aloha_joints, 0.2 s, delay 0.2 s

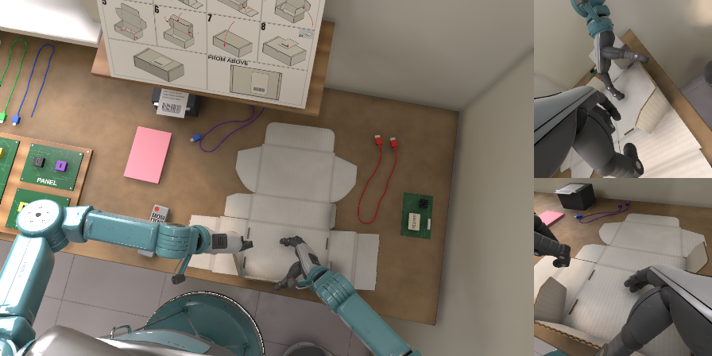R joints 24 80 -53 126 59 -31 68, 350 -233 43, -25 60 -76, 94 -4 -34, 96, tips 15 -17 121, 22 110 122, 4 111 124. L joints 71 14 -88 108 48 -60 17, 377 -93 78, 8 3 -100, -20 98 2, 27, tips 17 -18 107, 16 -77 108, 6 -44 74. Torso joints 253. Base. Camera 292 -204 1286, 22 3 -98, 14 -99 0
[1.247, 0.240, -1.534, 1.890, 0.838, -1.055, 0.289, 0.29, 0.017, -0.018, 0.107, 0.016, -0.077, 0.108, 0.006, -0.044, 0.074, 0.415, 1.392, -0.919, 2.206, 1.033, -0.541, 1.183, 1.00, 0.015, -0.017, 0.121, 0.022, 0.110, 0.122, 0.004, 0.111, 0.124, 0.253, 0.000, 0.000, 0.000]

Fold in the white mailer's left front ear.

[1.246, 0.239, -1.534, 1.887, 0.838, -1.053, 0.287, 0.28, 0.017, -0.017, 0.106, 0.016, -0.076, 0.108, 0.006, -0.044, 0.074, 0.424, 1.380, -0.921, 2.190, 1.066, -0.559, 1.161, 1.00, 0.016, -0.017, 0.120, 0.022, 0.110, 0.122, -0.009, 0.124, 0.119, 0.253, 0.000, 0.000, 0.000]
